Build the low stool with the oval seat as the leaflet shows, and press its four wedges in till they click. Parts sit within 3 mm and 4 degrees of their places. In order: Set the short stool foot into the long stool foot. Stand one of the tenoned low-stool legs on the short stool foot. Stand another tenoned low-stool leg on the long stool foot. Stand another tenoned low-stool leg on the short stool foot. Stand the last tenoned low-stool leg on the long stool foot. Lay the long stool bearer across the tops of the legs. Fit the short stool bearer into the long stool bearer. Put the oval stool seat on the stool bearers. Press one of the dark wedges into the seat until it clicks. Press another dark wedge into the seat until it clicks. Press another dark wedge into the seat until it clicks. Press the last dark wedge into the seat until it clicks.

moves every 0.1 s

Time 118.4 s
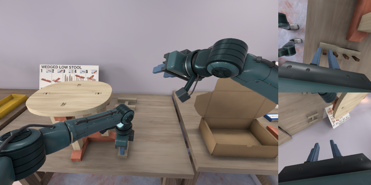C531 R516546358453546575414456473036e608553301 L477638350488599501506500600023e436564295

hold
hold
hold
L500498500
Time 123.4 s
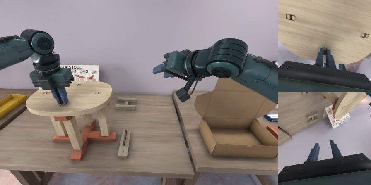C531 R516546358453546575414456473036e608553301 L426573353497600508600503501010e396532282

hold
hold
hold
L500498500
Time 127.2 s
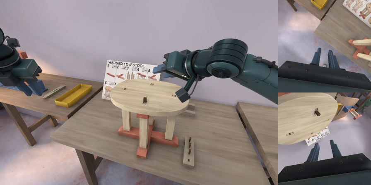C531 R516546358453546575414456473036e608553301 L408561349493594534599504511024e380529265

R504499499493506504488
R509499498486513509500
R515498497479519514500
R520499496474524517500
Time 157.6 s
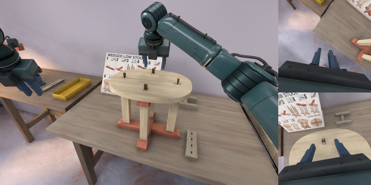C531 R516550389509585551598500481063e567536322 L408561349493594534599504511024e381529265

R539469470516477501500e575507478
R543472469518474501500
R544475470519473501500
R542477471518475501500
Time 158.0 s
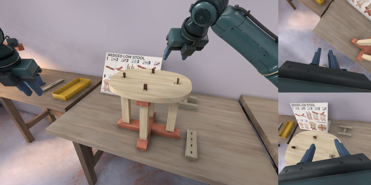C531 R534537376485570570598503518063e598541310 L408561349493594534599504511024e380529265

R532483478514481501500
R521488485509487501500
R510495493504493500500
hold
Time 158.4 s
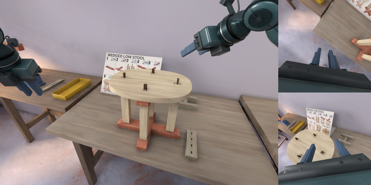C531 R544532369469559575592500538063e613544297 L408561349493594534599504511024e380529265

hold
hold
hold
hold
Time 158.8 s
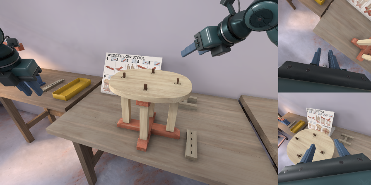C531 R544532369469559575592500538063e613544297 L408561349493594534599504511024e380529265

hold
hold
hold
hold
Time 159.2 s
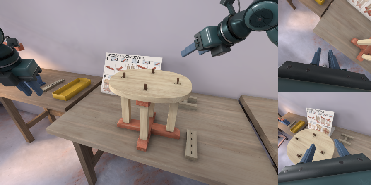C531 R544532369469559575592500538063e613544297 L408561349493594534599504511024e380529265

done
